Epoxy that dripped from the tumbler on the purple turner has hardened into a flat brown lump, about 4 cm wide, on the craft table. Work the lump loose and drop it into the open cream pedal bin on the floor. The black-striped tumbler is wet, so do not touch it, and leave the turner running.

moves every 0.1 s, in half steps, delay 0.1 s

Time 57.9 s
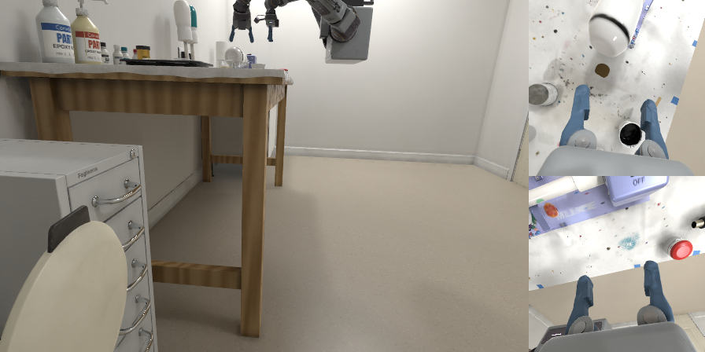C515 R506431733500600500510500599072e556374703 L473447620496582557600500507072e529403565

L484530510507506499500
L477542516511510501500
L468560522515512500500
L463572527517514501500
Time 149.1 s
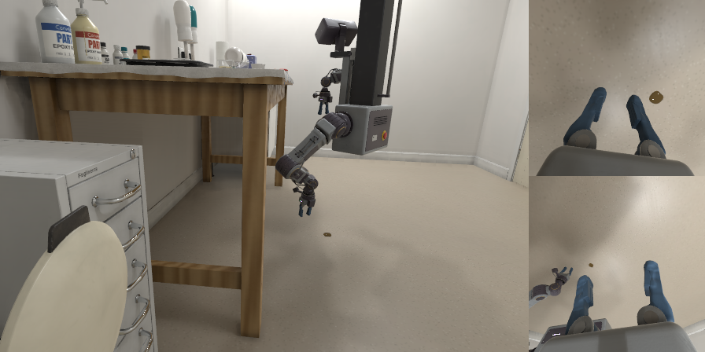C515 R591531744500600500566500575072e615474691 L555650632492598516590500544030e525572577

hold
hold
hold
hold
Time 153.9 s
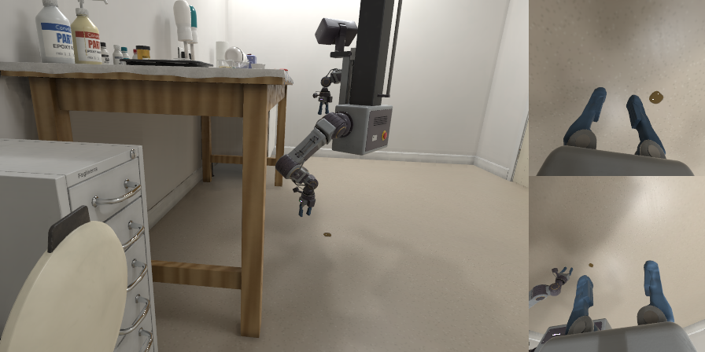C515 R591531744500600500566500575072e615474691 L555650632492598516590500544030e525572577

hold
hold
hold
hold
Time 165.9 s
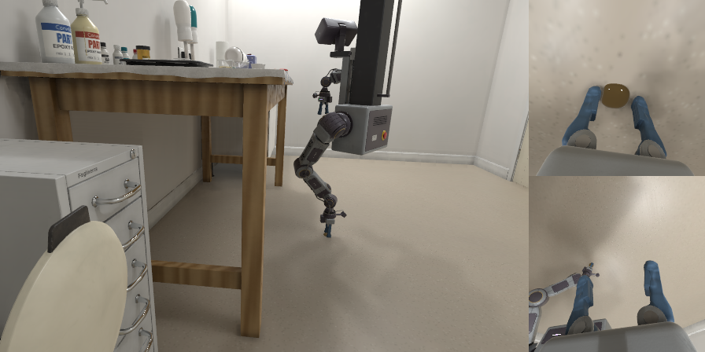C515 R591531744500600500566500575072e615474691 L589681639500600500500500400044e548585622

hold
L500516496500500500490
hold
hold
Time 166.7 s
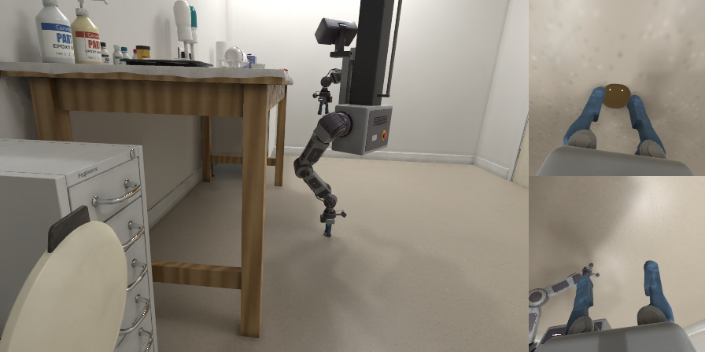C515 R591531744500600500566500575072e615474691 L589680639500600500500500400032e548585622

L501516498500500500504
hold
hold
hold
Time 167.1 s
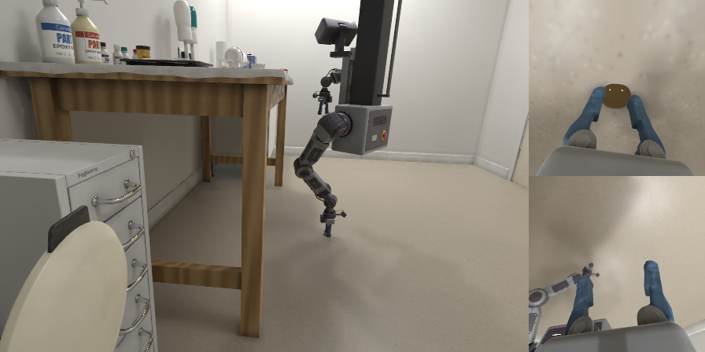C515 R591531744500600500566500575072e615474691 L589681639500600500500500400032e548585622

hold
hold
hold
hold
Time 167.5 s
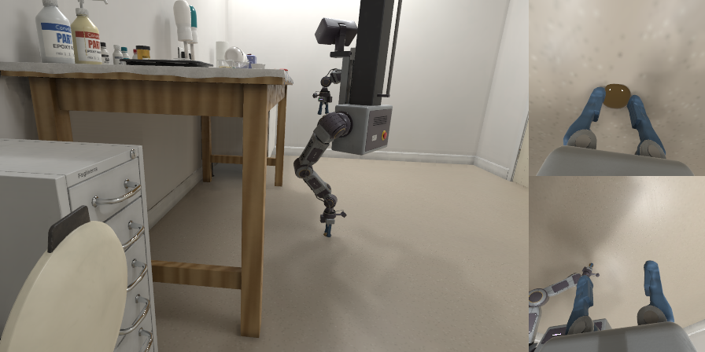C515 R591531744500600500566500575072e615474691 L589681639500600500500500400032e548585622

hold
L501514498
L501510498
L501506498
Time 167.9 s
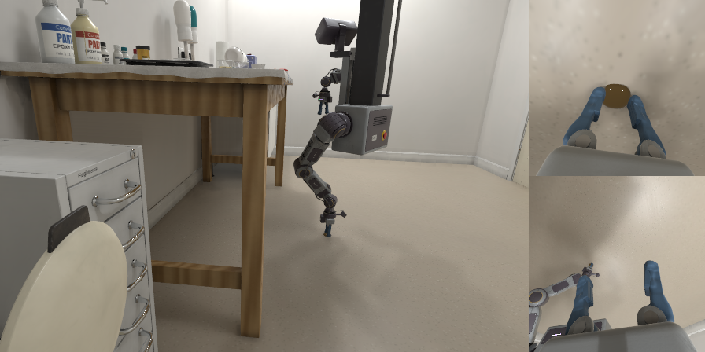C515 R591531744500600500566500575072e615474691 L589681639500600500500500400032e548585622

L501502498
L501496498
L501490498
L499482497
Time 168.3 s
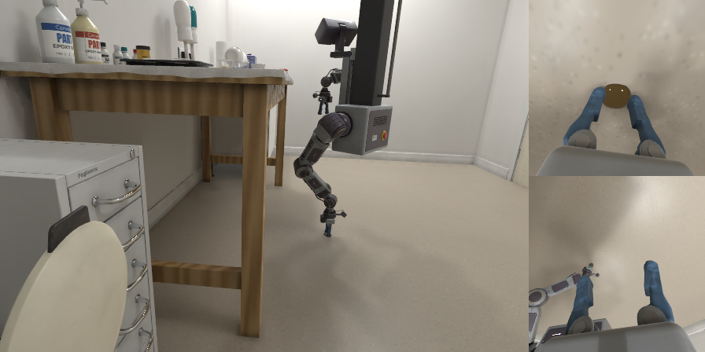C515 R591531744500600500566500575072e615474691 L589680639500600500500500400032e548585622

L498478499500500500510
L500474500
L499470502
L502472501
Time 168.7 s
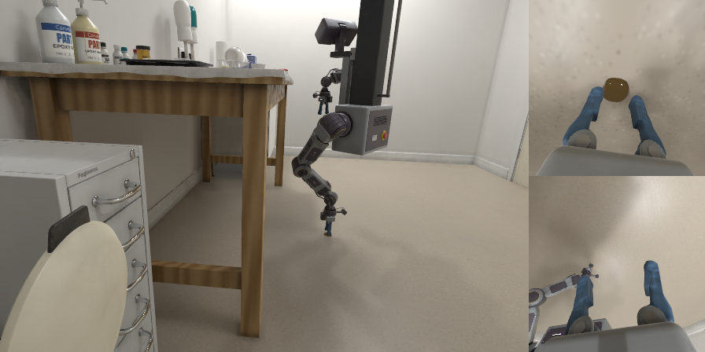C515 R591531744500600500566500575072e615474691 L589676639500600500500500400041e546583622

L500480500
L500488500499500502490
hold
hold
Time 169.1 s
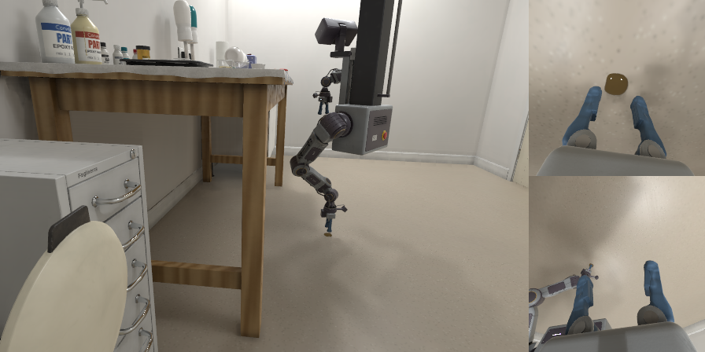C515 R591531744500600500566500575072e615474691 L589672639500600500500500400041e544582622

hold
hold
hold
hold
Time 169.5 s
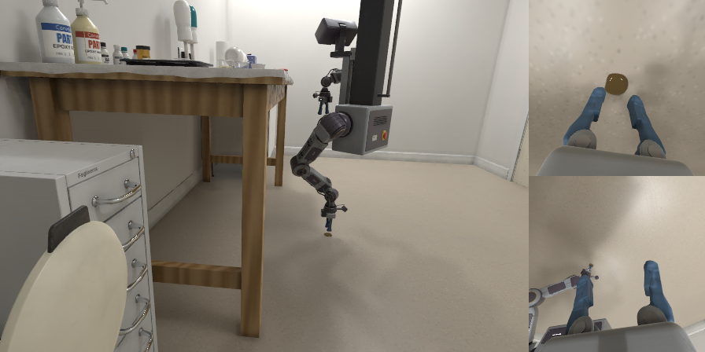C515 R591531744500600500566500575072e615474691 L589672639500600500500500400032e544582622

hold
hold
hold
hold
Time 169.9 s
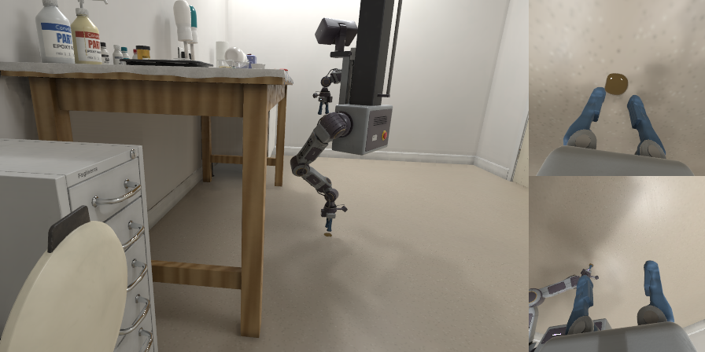C515 R591531744500600500566500575072e615474691 L589672639500600500500500400032e544582622

hold
hold
hold
hold
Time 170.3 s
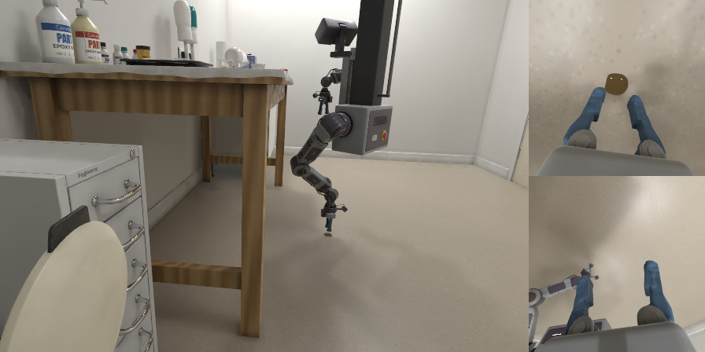C515 R591531744500600500566500575072e615474691 L589672639500600500500500400032e544582622

hold
hold
hold
hold
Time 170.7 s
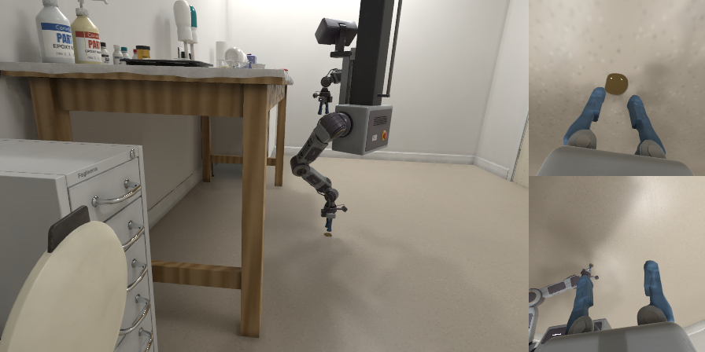C515 R591531744500600500566500575072e615474691 L589672639500600500500500400032e544582622

hold
hold
hold
hold
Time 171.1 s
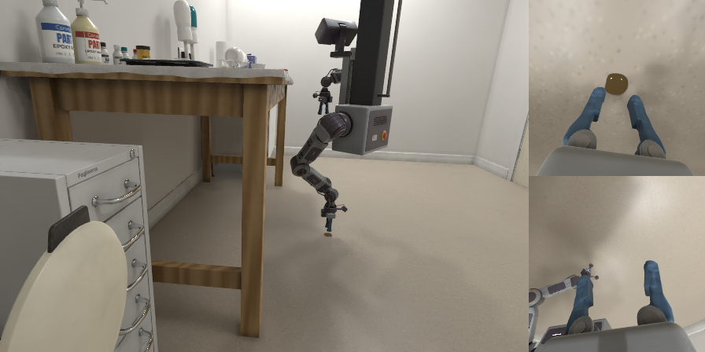C515 R591531744500600500566500575072e615474691 L589672639500600500500500400032e544582622

hold
hold
hold
hold
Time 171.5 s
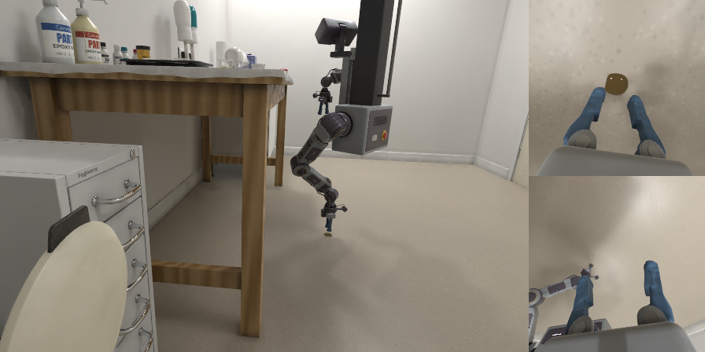C515 R591531744500600500566500575072e615474691 L589672639500600500500500400032e544582622

hold
hold
hold
hold
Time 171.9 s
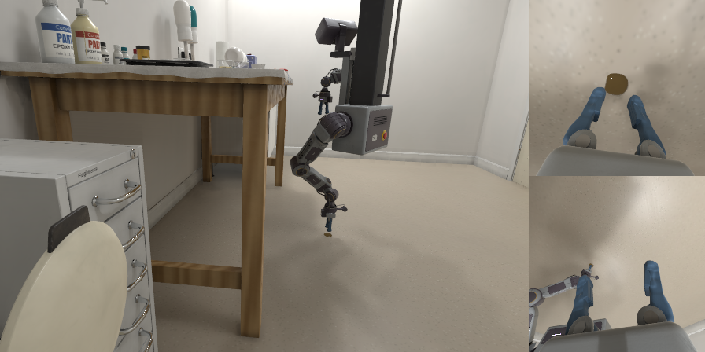C515 R591531744500600500566500575072e615474691 L589672639500600500500500400032e544582622

hold
hold
hold
hold
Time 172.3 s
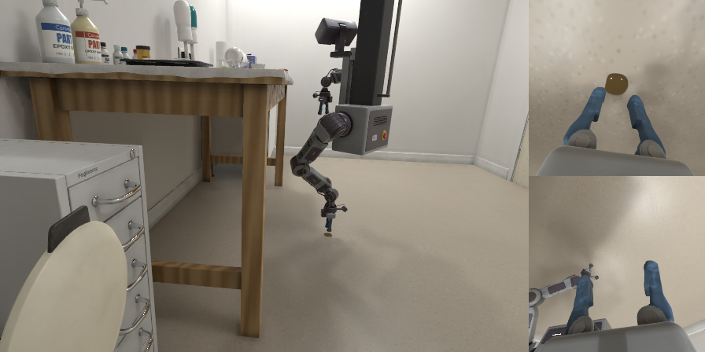C515 R591531744500600500566500575072e615474691 L589672639500600500500500400032e544582622

hold
hold
hold
hold
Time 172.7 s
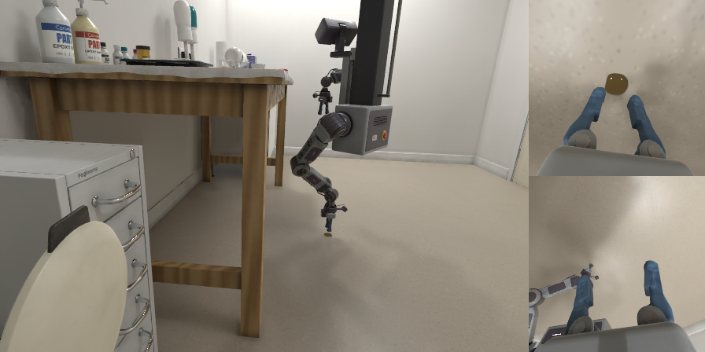C515 R591531744500600500566500575072e615474691 L589672639500600500500500400032e544582622

hold
hold
hold
hold
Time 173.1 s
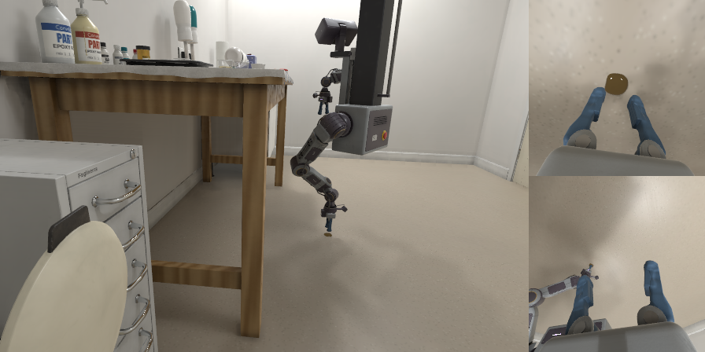C515 R591531744500600500566500575072e615474691 L589672639500600500500500400032e544582622

hold
hold
hold
hold
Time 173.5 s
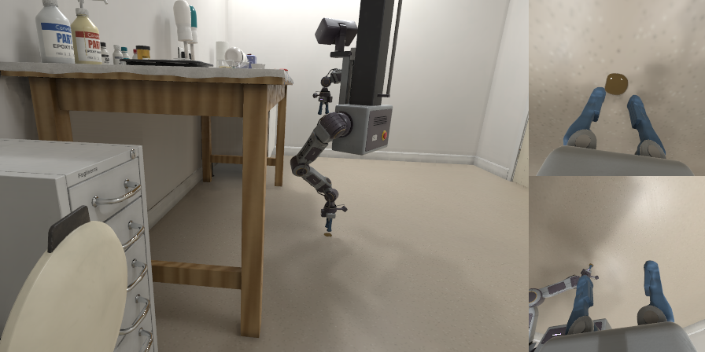C515 R591531744500600500566500575072e615474691 L589672639500600500500500400032e544582622

hold
hold
hold
hold
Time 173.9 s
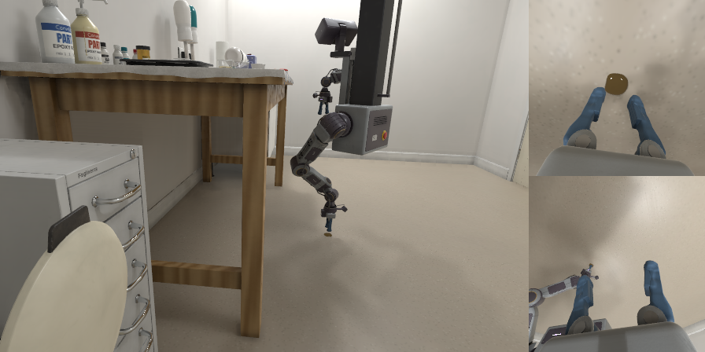C515 R591531744500600500566500575072e615474691 L589672639500600500500500400032e544582622

hold
hold
hold
hold
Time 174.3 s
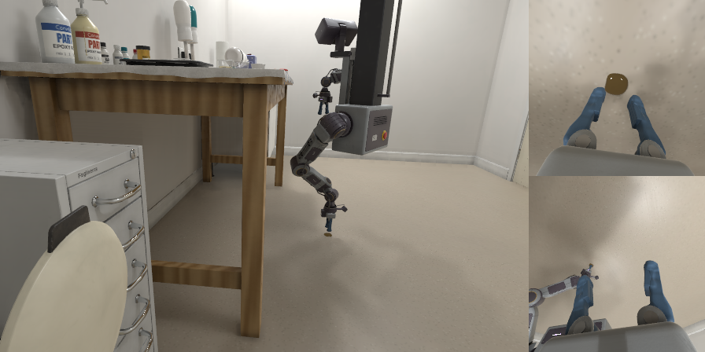C515 R591531744500600500566500575072e615474691 L589672639500600500500500400032e544582622

hold
hold
hold
L500504500501500498514
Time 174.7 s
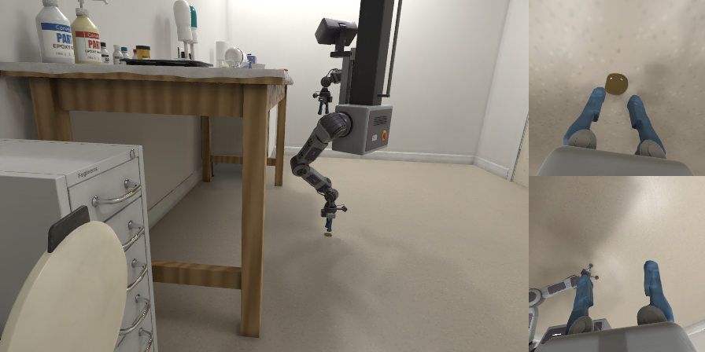C515 R591531744500600500566500575072e615474691 L589672639500600500500500400032e544582622

L500508500
L501514498499500497500
L501518498500500496500
L503522499
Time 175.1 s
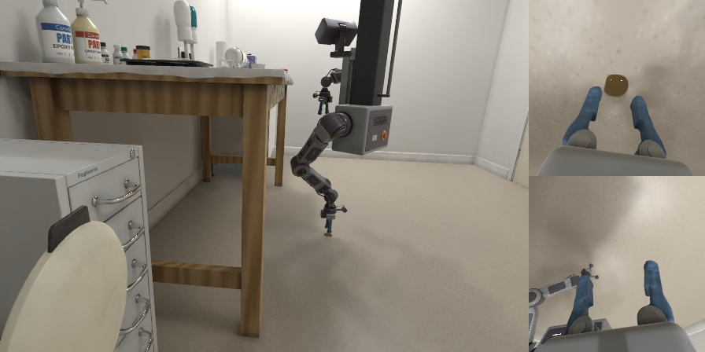C515 R591531744500600500566500575072e615474691 L589674639501600500500500400045e544582622

L503522499500500496500
L503520499
L501518498
L500518500
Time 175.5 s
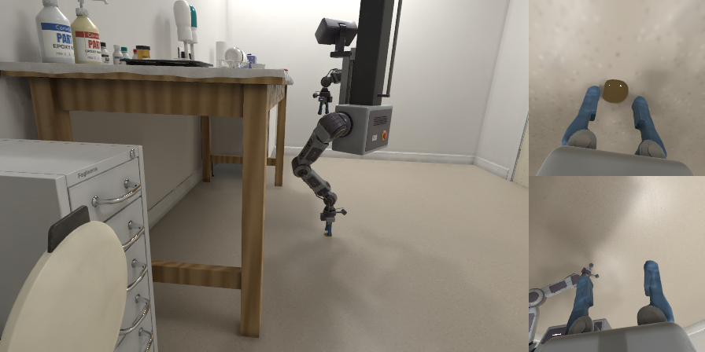C515 R591531744500600500566500575072e615474691 L590678639503600500500500400046e546584622

L500518500
L500514500
L501510498
L500506500
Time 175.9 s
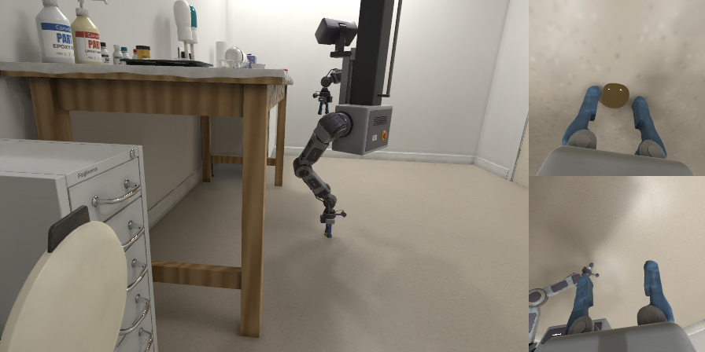C515 R591531744500600500566500575072e615474691 L590680639503600500500500400046e547584622

hold
hold
hold
hold
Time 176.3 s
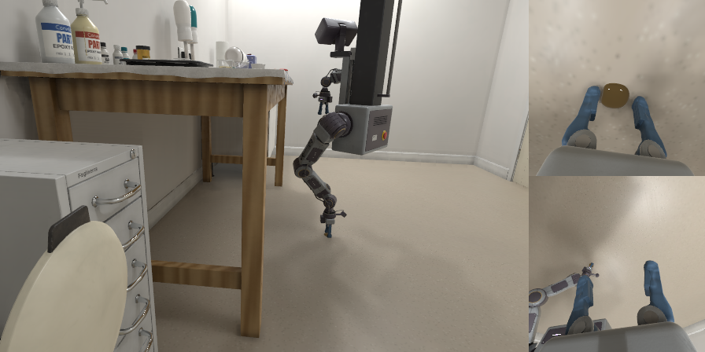C515 R591531744500600500566500575072e615474691 L590681639503600500500500400046e547584622

L500506500500500500485
hold
hold
hold
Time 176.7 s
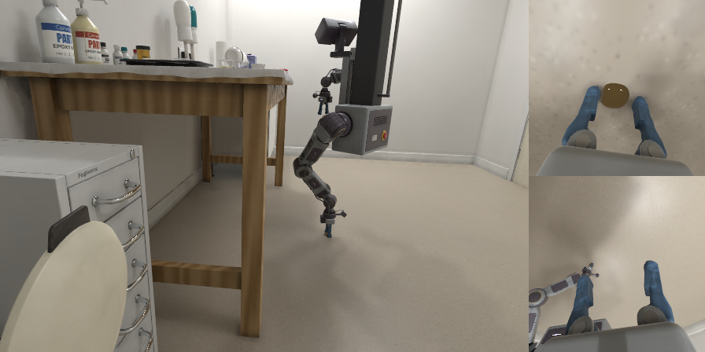C515 R591531744500600500566500575072e615474691 L590680639503600500500500400042e547584622

hold
hold
hold
hold
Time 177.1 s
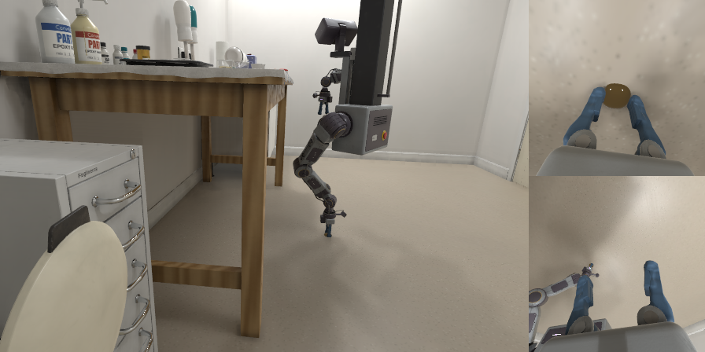C515 R591531744500600500566500575072e615474691 L590680639503600500500500400033e547584622

hold
hold
hold
hold
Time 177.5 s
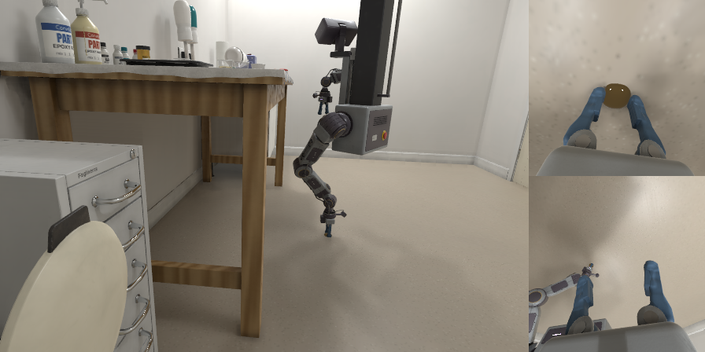C515 R591531744500600500566500575072e615474691 L590680639503600500500500400033e547584622

L501504498
hold
L501500498
L501498498
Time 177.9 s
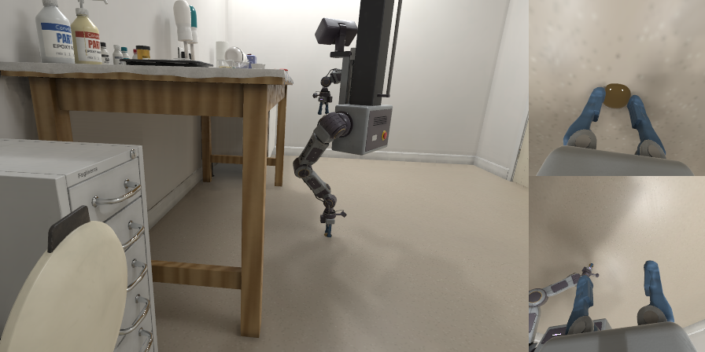C515 R591531744500600500566500575072e615474691 L590680639503600500500500400033e547584622

L501494498
L500492500
L500486500
L500482500
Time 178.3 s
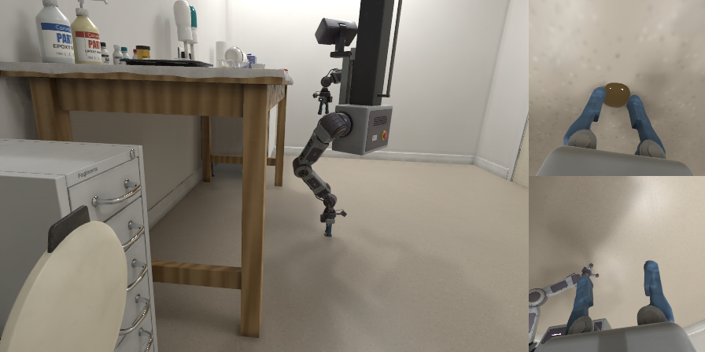C515 R591531744500600500566500575072e615474691 L590680639503600500500500400031e547584622

L500480500
hold
L500494500
hold
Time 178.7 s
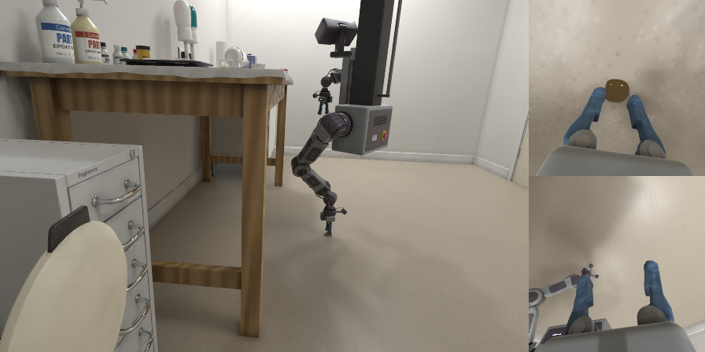C515 R591531744500600500566500575072e615474691 L590677639503600500500500400031e545583622

hold
hold
hold
L500490500
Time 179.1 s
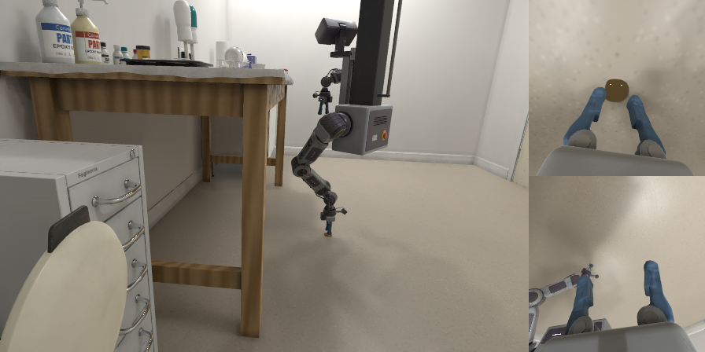C515 R591531744500600500566500575072e615474691 L590676639503600500500500400031e545583622

L500480500
L498480499
hold
hold
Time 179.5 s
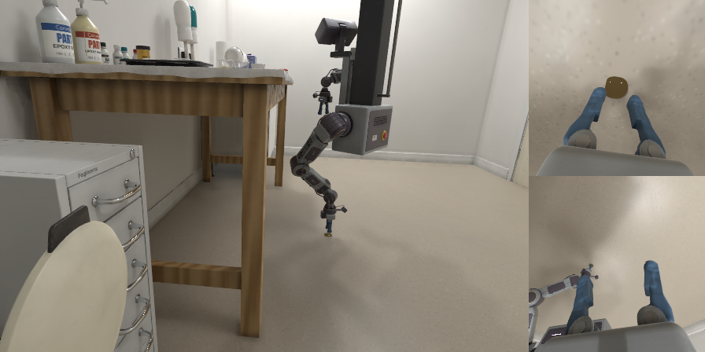C515 R591531744500600500566500575072e615474691 L590674639503600500500500400031e544582622

hold
hold
hold
hold
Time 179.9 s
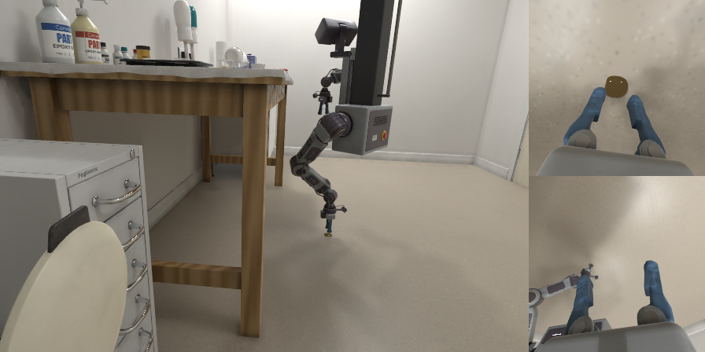C515 R591531744500600500566500575072e615474691 L590674639503600500500500400031e543582622

hold
hold
hold
hold
